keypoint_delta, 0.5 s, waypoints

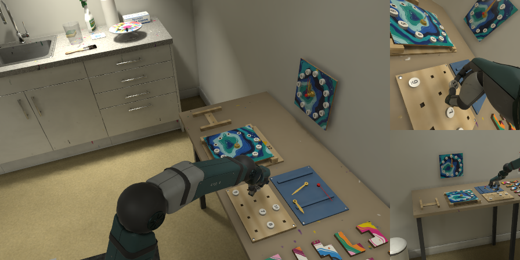R 153 818 690, 0 100 0, 70 0 71, 10, tips 17 28 106, 18 63 108, 6 43 69. Base. Camera 872, -5 61 79, 100 9 0

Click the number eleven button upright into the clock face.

R599484597504499503497499496t500501499i500498499m500500500 B501500500
